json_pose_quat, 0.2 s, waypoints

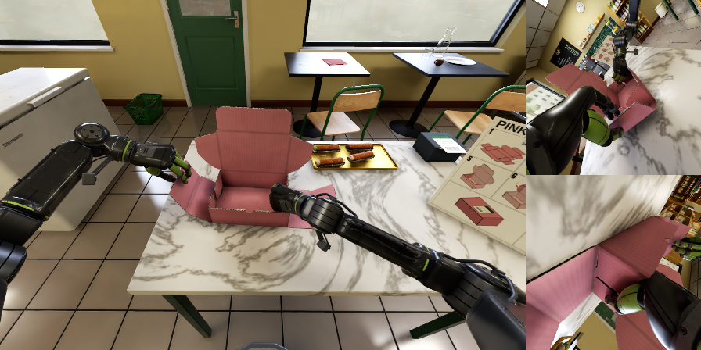R 552 -66 50, 92 -16 -37, 3 95 -32, 0, tips 17 38 124, 17 50 125, 7 45 63, -10 43 56, -22 41 51. L 533 244 121, 19 -38 -91, 9 93 -37, 19, tips 15 -25 124, 23 -57 126, 5 -60 124, -10 -42 57, -22 -41 51. Base. Camera 103 3 548, 73 1 -69, 1 -100 0
{"right": {"position": [0.552, -0.066, 0.050], "rotation": [0.544, -0.078, 0.822, -0.146], "gripper": 0.000, "thumb": [0.017, 0.038, 0.124], "index": [0.017, 0.050, 0.125], "middle": [0.007, 0.045, 0.063], "ring": [-0.010, 0.043, 0.056], "little": [-0.022, 0.041, 0.051]}, "left": {"position": [0.533, 0.244, 0.121], "rotation": [0.100, 0.024, 0.976, -0.192], "gripper": 0.019, "thumb": [0.015, -0.025, 0.124], "index": [0.023, -0.057, 0.126], "middle": [0.005, -0.060, 0.124], "ring": [-0.010, -0.042, 0.057], "little": [-0.022, -0.041, 0.051]}, "base": [0.000, 0.000, 0.000]}

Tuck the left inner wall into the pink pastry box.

{"right": {"position": [0.553, -0.069, 0.040], "rotation": [0.559, -0.080, 0.812, -0.148], "thumb": [0.018, 0.067, 0.110], "index": [0.023, 0.022, 0.110], "middle": [0.007, 0.045, 0.064], "ring": [-0.011, 0.042, 0.056], "little": [-0.021, 0.041, 0.051]}, "left": {"position": [0.533, 0.248, 0.119], "rotation": [0.101, 0.019, 0.974, -0.200], "gripper": 0.041, "thumb": [0.015, -0.019, 0.124], "index": [0.023, -0.071, 0.125], "middle": [0.006, -0.074, 0.125], "ring": [-0.009, -0.039, 0.062], "little": [-0.022, -0.040, 0.055]}}
